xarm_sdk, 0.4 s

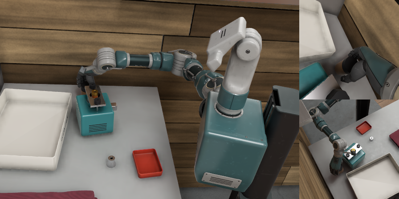R 595 -386 76, 0 0 -100, 83 -55 0, 78, tips 15 0 125, 21 93 126, 4 93 126, -12 94 122, -28 95 107. Base. Camera 183 781 953, 9 -80 -59, -98 -19 11
arm.set_servo_cartesian([594.7, -386.3, 76.4, -179.9, -0.2, 56.3])
arm.set_gripper_position(692)
arm.move_thumb(14.5, 0.0, 124.6)
arm.move_index(21.2, 92.8, 125.8)
arm.move_middle(3.5, 93.5, 125.5)
arm.move_ring(-12.4, 94.1, 121.8)
arm.move_little(-27.9, 94.8, 107.1)
base.move(0.0, 0.0, 0.0)

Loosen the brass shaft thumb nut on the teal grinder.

arm.set_servo_cartesian([595.3, -386.4, 135.8, -179.9, -0.2, 56.3])
arm.set_gripper_position(696)
arm.move_thumb(14.6, 0.1, 124.6)
arm.move_index(21.1, 93.0, 125.8)
arm.move_middle(3.6, 93.7, 125.5)
arm.move_ring(-12.4, 94.4, 121.8)
arm.move_little(-27.8, 94.8, 107.2)
base.move(-0.1, 0.0, 0.0)
